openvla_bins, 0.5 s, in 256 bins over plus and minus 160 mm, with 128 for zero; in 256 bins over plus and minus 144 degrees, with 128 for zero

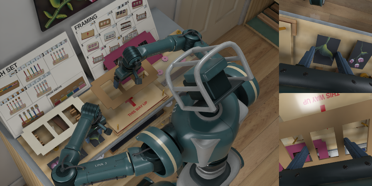R -64 -61 1792, -16 43 89, -74 54 -39, 97. L -198 185 1739, -4 55 83, -74 54 -39, 57. Base. Camera 1588, 3 -55 -83

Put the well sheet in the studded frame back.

150 176 132 122 132 125 196 128 128 128 128 128 128 105 128 128 128
